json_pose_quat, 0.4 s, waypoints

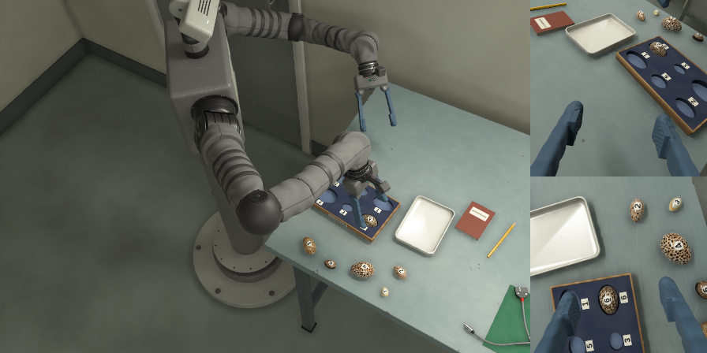R 425 -432 148, 20 -21 -96, -75 -66 -1, 90. L 525 -121 125, 0 -79 -62, -100 -1 0, 80. Camera 169 -1204 1540, -1 56 -83, 98 -14 -11
{"right": {"position": [0.425, -0.432, 0.148], "rotation": [0.058, 0.902, -0.406, 0.135], "gripper": 0.090}, "left": {"position": [0.525, -0.121, 0.125], "rotation": [0.309, 0.637, -0.634, 0.311], "gripper": 0.080}}

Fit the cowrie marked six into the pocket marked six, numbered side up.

{"done": true}
